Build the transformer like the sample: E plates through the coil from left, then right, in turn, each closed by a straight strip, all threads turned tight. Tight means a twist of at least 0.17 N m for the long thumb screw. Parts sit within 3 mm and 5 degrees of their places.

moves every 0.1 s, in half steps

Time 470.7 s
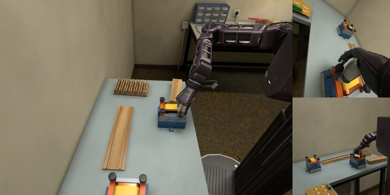C541 R546634384501600500436501424036t510515604i520564605m505563605r492534551l481534546e584572462

R498498498500426500500t503502500r500500505l501499504
R496498498500428502500t501506500i500495500m500496500
R498498498500428502500m500496500e497534492
R502498502500428500500i500495500m500495500l500500501
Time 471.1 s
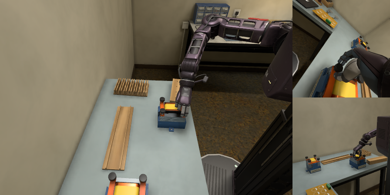C541 R546634384500600501474501403030t513518604i520560605m505561605r492533555l482533549e581565459

R504500504498448498500t500503500i500496500m500496500
R502498502i500496500m500496500
Rt500503500i499500500m500501500
R502500500502502500500t500503501i499501500m500501500
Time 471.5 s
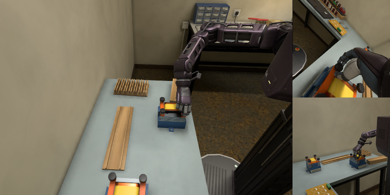C541 R546634384500600500503500400023t513522604i520558606m505557605r492534556l482533550e581571458

R502500500500518500500t500503501
R502500498500536500500t500504500
R504500500500548502500t500506500
R504500498502550502500t500504500
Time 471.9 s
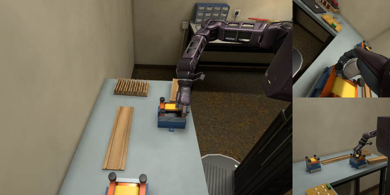C541 R546634385500600500483500402021t512525605i520559606m505558605r492534556l482533550e582568460

R504500498500550500500t501511496i500493498m500494498r500500499l500500499
R504500496500552498500t503521491i499487496m500488495r500500497l500500498
R504498496500552498500t506530485i498482494m499484493l501500498
R502498496500552500500i497484495r500500497l501501498
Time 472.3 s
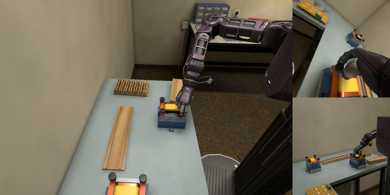C541 R547634385501600500451501413016t509528604i521557605m505557605r492534554l482533548e582564461

R502498498500552502500t509529486m499484494l501501498
R502498498500552502500t511529486r500500498l500500498
R500496498500554500500t513529486r500500498l500500498
R500496498500552500500
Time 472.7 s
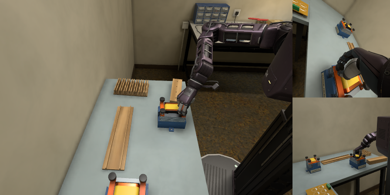C541 R547634384500600500424500435015t505529603i520555605m505558605r492533551l482533546e584573462

R498496500500536500500t516529486m500483493r500500498l500500498e497518490
hold
Rt518529485r500501498l500501498
hold
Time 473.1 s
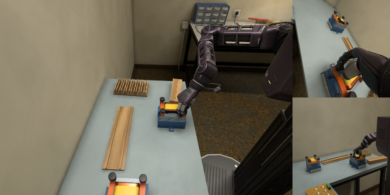C541 R547634384500600500415500447014t505529603i521555605m507557605r492534548l482534543e584576461

Rt519530484
R500498498t512517494i498492498m498490497
R500498496t500502500i500499500m500499500l500499501
R499498494t498498500i500501500m500503500r500499501
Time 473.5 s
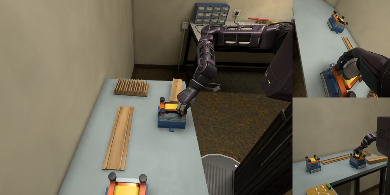C541 R546634384500600500415500447017t505527604i521556605m506557605r492534548l482534544e584576461

R499498494t499497500i500503500m501505500
R499492494t500500499i500500499m500502500
R500478496t501499499i500501499m500502500
R500468496t504488500i500508500m500507500r500500502l500500501
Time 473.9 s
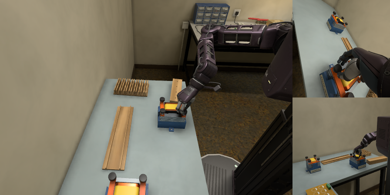C541 R546631384500600500415500448022t505524603i521558604m506560605r492533549l482534544e583575460

R500464498t507486501i499507501m500505500l500500503
R502472498t506491501m499503500r499501504
R502484498r499500503
R502494498t502501500r500500502l500500501
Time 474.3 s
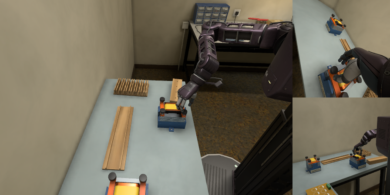C541 R546627384500600500415500448039t511513604i520564605m505565605r491534553l482534547e583571461

Rr500500502l500500501
Rl500500501
R500498498t501495500i500505500m500505500r500500502l500500501
R500482498t501489500i500511500m500511500l500500501
R500460496
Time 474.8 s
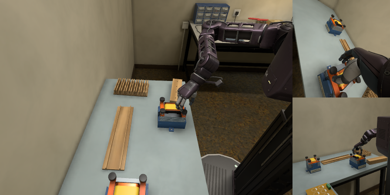C541 R546626384500600500415500448048t513509604i520570605m505570605r492533555l481533548e583570461

R502438496t500494500l501499502e496450502
R502428496
R502432498
R502448498
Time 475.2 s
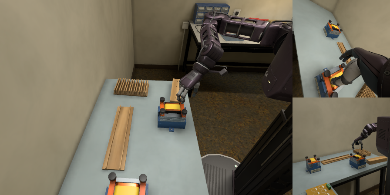C541 R546612384500600500415500448060t513503604i520575605m505576605r492533556l482532550e583561461

R502470498
R500488498
hold
hold
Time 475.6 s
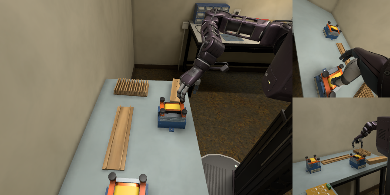C541 R546609384500600500415500448060t513503604i520575605m505576605r492533556l482532550e583558462

hold
hold
hold
hold
